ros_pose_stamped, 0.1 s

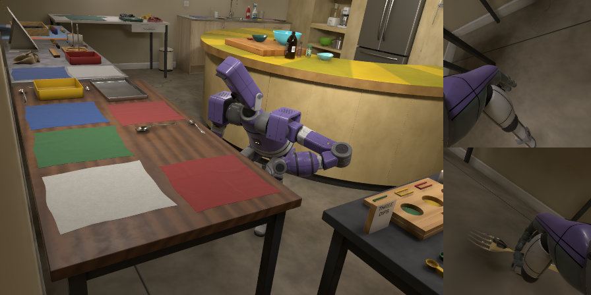R 306 -308 44, 35 2 -94, 93 -16 34, 0, tips 17 38 107, 19 53 107, 6 44 65, -10 43 57. L 393 275 448, -33 0 -94, -94 -8 33, 96, tips 15 12 123, 21 -106 124, 4 -106 125, -13 -107 122. Base. Camera 1752 862 1409, -76 -50 -41, -58 81 8
right_pose: {position: {x: 0.3063, y: -0.3080, z: 0.0436}, orientation: {x: 0.747, y: 0.641, z: 0.140, w: 0.106}}
right_gripper: {position: 0.0000}
right_thumb: {thumb_x: 0.0172, thumb_y: 0.0380, thumb_z: 0.1072}
right_index: {index_x: 0.0190, index_y: 0.0534, index_z: 0.1069}
right_middle: {middle_x: 0.0064, middle_y: 0.0444, middle_z: 0.0648}
right_ring: {ring_x: -0.0101, ring_y: 0.0426, ring_z: 0.0569}
left_pose: {position: {x: 0.3932, y: 0.2754, z: 0.4485}, orientation: {x: 0.726, y: -0.667, z: -0.122, w: 0.115}}
left_gripper: {position: 0.0960}
left_thumb: {thumb_x: 0.0151, thumb_y: 0.0120, thumb_z: 0.1231}
left_index: {index_x: 0.0211, index_y: -0.1057, index_z: 0.1242}
left_middle: {middle_x: 0.0040, middle_y: -0.1062, middle_z: 0.1253}
left_ring: {ring_x: -0.0125, ring_y: -0.1069, ring_z: 0.1216}
base: {forward: 0.0000, left: 0.0000, turn_left: 0.000}

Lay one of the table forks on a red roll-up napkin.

right_pose: {position: {x: 0.3133, y: -0.3074, z: 0.0488}, orientation: {x: 0.742, y: 0.642, z: 0.151, w: 0.119}}
right_thumb: {thumb_x: 0.0180, thumb_y: 0.0419, thumb_z: 0.1047}
right_index: {index_x: 0.0197, index_y: 0.0518, index_z: 0.1062}
right_middle: {middle_x: 0.0064, middle_y: 0.0445, middle_z: 0.0648}
right_ring: {ring_x: -0.0100, ring_y: 0.0427, ring_z: 0.0568}
left_pose: {position: {x: 0.3932, y: 0.2754, z: 0.4482}, orientation: {x: 0.726, y: -0.667, z: -0.122, w: 0.114}}
base: {forward: 0.0001, left: 0.0000, turn_left: 0.000}
